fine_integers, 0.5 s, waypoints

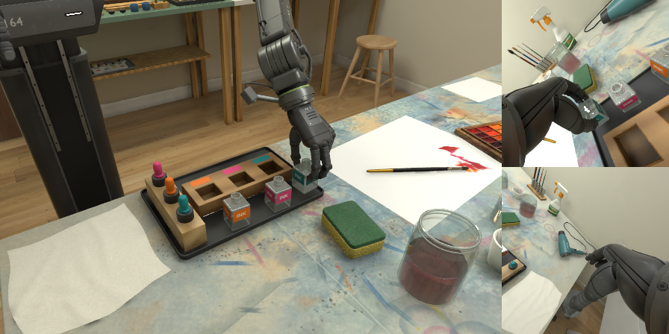R 570 -141 347, 0 0 -100, 100 0 0, 81, tips 13 -10 103, 18 89 104, 3 90 105, -11 90 102, -24 88 86. L 649 247 60, 0 0 -100, -100 8 0, 31, tips 13 -18 104, 19 -61 105, 5 -61 105, -8 -34 52, -17 -33 47. Base. Camera 1001 -169 442, -64 52 -57, 63 77 -1
57033,-14079,34724,-22214,-22199,38,8060,1253,-1035,10329,1775,8898,10427,330,8962,10528,-1055,8990,10218,-2367,8784,8576,64940,24692,5991,-21344,23036,-30,3094,1289,-1773,10438,1939,-6138,10519,478,-6116,10487,-825,-3353,5214,-1742,-3316,4719,0,0,0

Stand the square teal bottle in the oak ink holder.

56984,-14082,34749,-22217,-22200,18,8060,1252,-1034,10329,1776,8898,10428,330,8961,10529,-1056,8989,10218,-2367,8783,8577,59094,22621,9456,-21034,23293,-44,1618,1401,-3457,10040,1856,-5130,10309,443,-5101,10204,-818,-3358,4896,-1747,-3353,4420,-1,0,0
